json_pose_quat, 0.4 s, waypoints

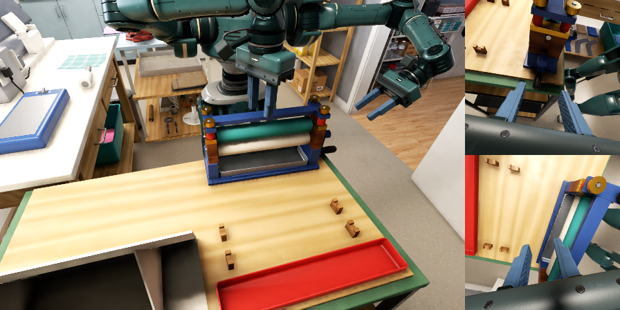R 495 -93 275, 0 0 -100, -89 -45 0, 34. L 420 261 168, -3 -77 -64, -100 5 -1, 50. Base. Camera 934 -265 548, -73 18 -66, 25 97 -1
{"right": {"position": [0.495, -0.093, 0.275], "rotation": [0.003, -0.853, 0.523, 0.000], "gripper": 0.034}, "left": {"position": [0.420, 0.261, 0.168], "rotation": [0.304, 0.623, -0.657, 0.296], "gripper": 0.050}, "base": [0.000, 0.000, 0.000]}

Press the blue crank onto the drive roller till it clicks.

{"done": true}
